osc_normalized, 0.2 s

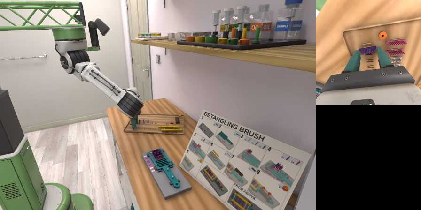R 612 79 31, 0 0 -100, 44 90 0, 50. Base. Camera 412 -997 620, 30 87 -38, 94 -34 -4

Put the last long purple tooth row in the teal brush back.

[-0.001, -0.003, -0.003, -0.005, 0.003, 0.000, 0.25, 0.000, 0.000, 0.000]
